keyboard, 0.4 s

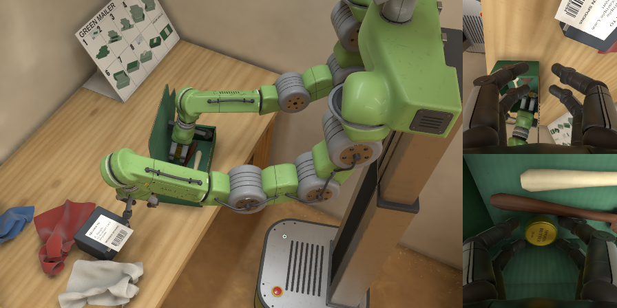R -148 1271 1000, -21 98 3, -13 0 -99, 52, tips 18 -35 146, 18 33 146, -18 32 147, -18 -32 147. L -220 1118 714, 4 95 30, -99 0 14, 30, tips 18 23 146, 18 -23 147, -18 -23 146, -18 22 147. Base. Camera 2113, 2 79 61, 100 -2 0

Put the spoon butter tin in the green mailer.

R> d1 r4 x27 thumb 0 12 -1 index 0 -18 -3 middle 0 -13 -3 ring 0 13 -3
